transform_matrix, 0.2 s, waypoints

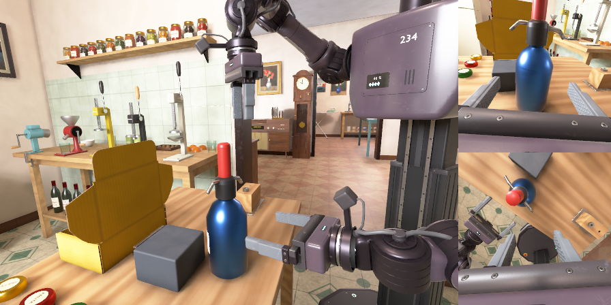R 550 -90 1113, 1 0 -100, -16 -99 0, 60. L 569 30 889, 42 -90 -9, -91 -42 0, 110. Base. Camera 824 367 1126, -45 -87 -19, -89 46 -4
right matrix: 0.986 -0.165 0.008 0.550 -0.165 -0.986 0.000 -0.090 0.008 -0.001 -1.000 1.113; gripper: 0.060
left matrix: 0.037 -0.909 0.416 0.569 -0.082 -0.418 -0.905 0.030 0.996 -0.001 -0.090 0.889; gripper: 0.110
base: 0.000 0.000 0.000

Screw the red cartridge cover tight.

right matrix: 0.986 -0.166 0.002 0.544 -0.166 -0.986 -0.002 -0.094 0.002 0.002 -1.000 1.114
left matrix: 0.037 -0.910 0.413 0.568 -0.081 -0.415 -0.906 0.035 0.996 0.000 -0.089 0.893
